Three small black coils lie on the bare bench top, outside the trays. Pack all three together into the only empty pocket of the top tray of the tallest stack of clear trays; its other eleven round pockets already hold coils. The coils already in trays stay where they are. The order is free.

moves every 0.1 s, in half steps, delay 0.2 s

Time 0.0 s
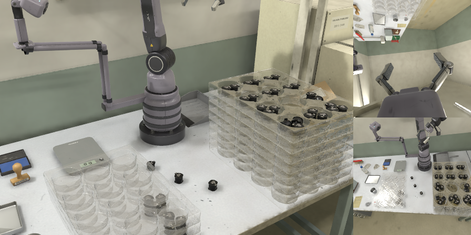C528 R518564553459554426589506456092

hold
R503510497501500502500
R504528489504500505500
R507550481507500506500
R511572475510500502494
R513588472512504492500
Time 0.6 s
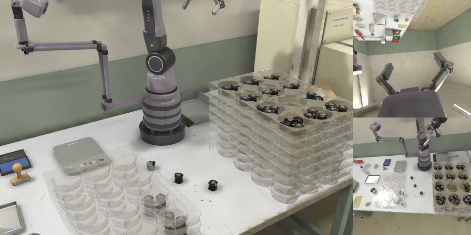C528 R518570551458555428589510456092

R513598470511512477487
R513602472512520464500
R512602473512528455484
R512602473511536448500
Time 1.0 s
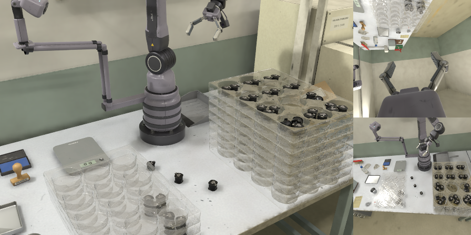C528 R521588545460565435587504451080

R512604473511542448487
R512604473511546448500
R512602474512550450492
R511600475510552451500
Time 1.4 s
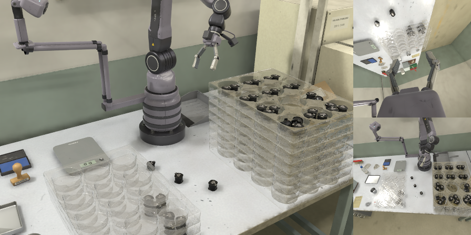C528 R523612539472583451565479427061

R511600475509556452500
R511596475507556453500
R509594476507556453500
R509592476505556454500
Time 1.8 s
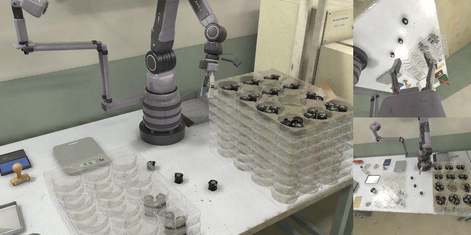C528 R526636533491594467514469406056

R509592476503558454500
R509594476505562458500
R509596476509564463500
R511600475510562469500
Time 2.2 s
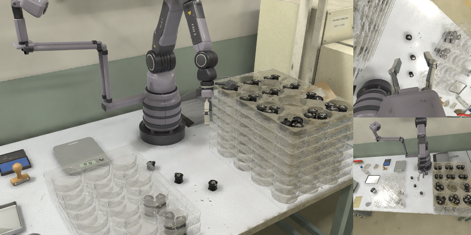C528 R528657528509595471461477411056

R511602475510560473500
R509604476508552479500
R509604476504542485500
R508594479501528488500
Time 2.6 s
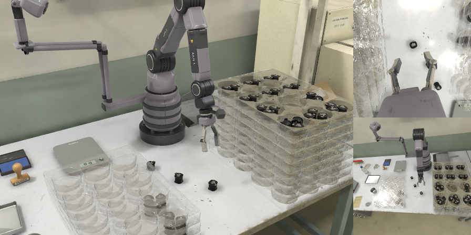C528 R529677523516595472426493433056

R508582483501514493500
R506562489
R504540494
R501520497
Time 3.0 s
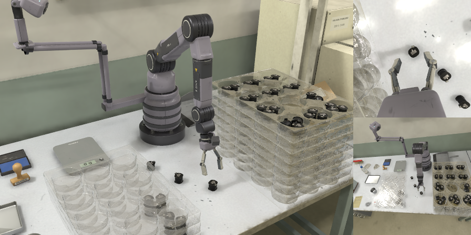C528 R531698518517594471414500448056

hold
hold
R502502499499500498494
R500516496
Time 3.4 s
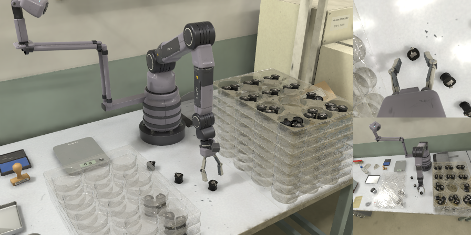C528 R531700518517594471415500448056

R498530492500502500490
R500532491
R501526493
R501516497
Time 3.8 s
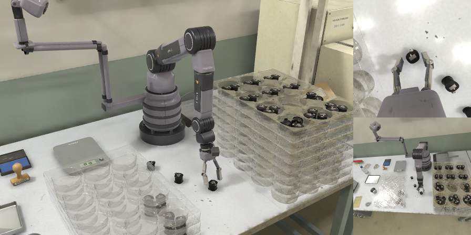C528 R531705517518594470414500449045

hold
hold
R500500500500500500483
hold
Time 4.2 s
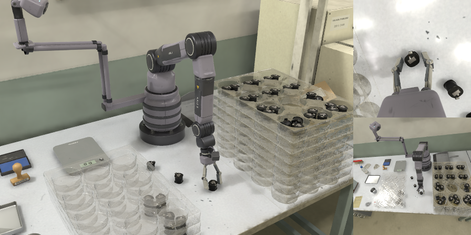C528 R531708516518594470414500449045

hold
hold
hold
hold
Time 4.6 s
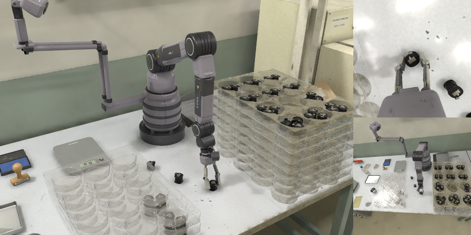C528 R531708516518594470414500449033

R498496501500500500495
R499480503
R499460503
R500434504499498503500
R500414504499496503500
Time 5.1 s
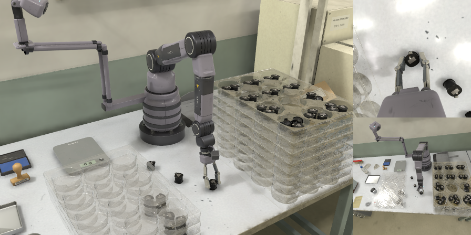C528 R531705517518594470414500449032

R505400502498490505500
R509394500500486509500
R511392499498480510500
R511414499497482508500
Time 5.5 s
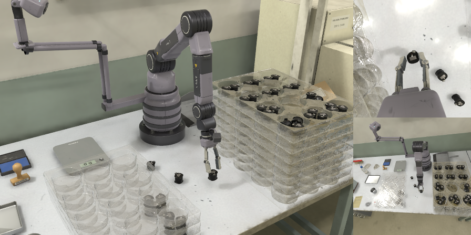C528 R532688517517594470416497445028

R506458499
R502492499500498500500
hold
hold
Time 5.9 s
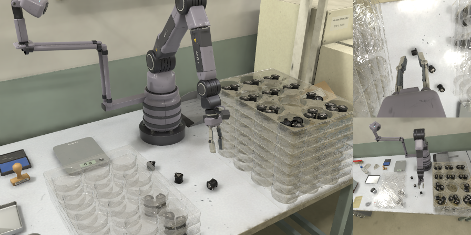C528 R534671517515594471423492437028

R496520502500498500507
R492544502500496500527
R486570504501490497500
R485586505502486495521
